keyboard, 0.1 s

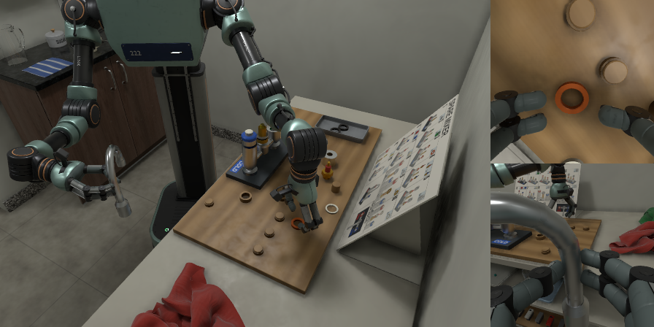R -353 589 640, 97 17 -18, -19 0 -98, 13, tips 0 -15 144, 12 15 145, -12 14 145. L 117 679 597, 0 100 0, -40 0 92, 45, tips 0 32 129, 12 -30 130, -12 -30 131. Base. Camera 717, -2 64 77, 100 3 0

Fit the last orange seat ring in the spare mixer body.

R> x13 L> f4
